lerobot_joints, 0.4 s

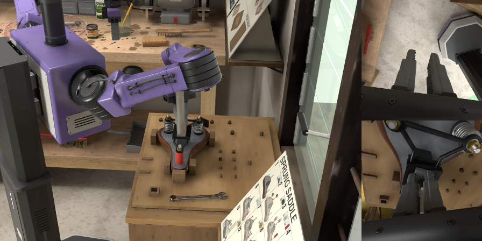R joints 126 47 54 130 72 101 -37, 364 -198 939, -5 -24 -97, 98 -19 0, 12. L joints 151 77 43 118 67 118 -28, 412 347 1036, 0 0 -100, -42 -91 0, 21. Torso joints 723. Base. Camera -404 -1330 1793, 47 70 -53, 83 -56 1
{"right_j1.pos": 126.3, "right_j2.pos": 47.0, "right_j3.pos": 54.3, "right_j4.pos": 130.1, "right_j5.pos": 71.9, "right_j6.pos": 100.6, "right_j7.pos": -37.1, "right_grip.pos": 13, "left_j1.pos": 151.1, "left_j2.pos": 77.0, "left_j3.pos": 42.7, "left_j4.pos": 118.4, "left_j5.pos": 66.6, "left_j6.pos": 118.2, "left_j7.pos": -28.0, "left_grip.pos": 22, "t1.pos": 722.9, "forward.pos": 0.0, "left.pos": 0.0, "turn_left.pos": 0.0}

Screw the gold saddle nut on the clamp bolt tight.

{"right_j1.pos": 119.5, "right_j2.pos": 53.8, "right_j3.pos": 58.8, "right_j4.pos": 122.4, "right_j5.pos": 79.0, "right_j6.pos": 103.2, "right_j7.pos": 11.5, "right_grip.pos": 0, "left_j1.pos": 151.1, "left_j2.pos": 77.0, "left_j3.pos": 42.7, "left_j4.pos": 118.4, "left_j5.pos": 66.6, "left_j6.pos": 118.2, "left_j7.pos": -28.0, "left_grip.pos": 22, "t1.pos": 723.0, "forward.pos": 0.0, "left.pos": 0.0, "turn_left.pos": 0.0}
